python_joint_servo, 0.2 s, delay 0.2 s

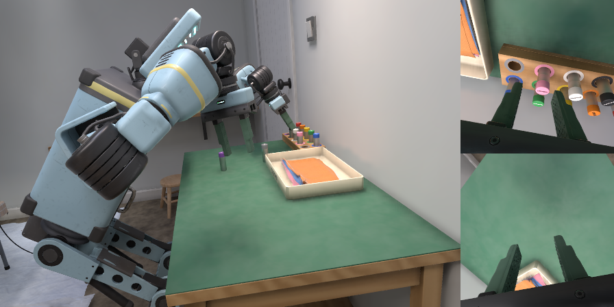R joints 143 79 -72 121 103 -115 -18, 398 -407 986, 14 -7 -99, -87 47 -16, 45. L joints 136 26 -88 90 -106 82 -118, 651 100 910, 48 -2 -88, 5 100 0, 40. Torso joints 266. Base. Camera 331 -1109 1178, 7 96 -27, 99 -10 -11
right.servo_j([2.502, 1.381, -1.258, 2.114, 1.806, -2.008, -0.306])
right.gripper.move(0.045)
left.servo_j([2.367, 0.447, -1.544, 1.572, -1.857, 1.436, -2.052])
left.gripper.move(0.040)
torso.move(0.266)
base.move(0.000, 0.000, 0.000)

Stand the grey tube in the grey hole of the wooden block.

left.servo_j([2.391, 0.454, -1.522, 1.805, -1.840, 1.515, -1.872])
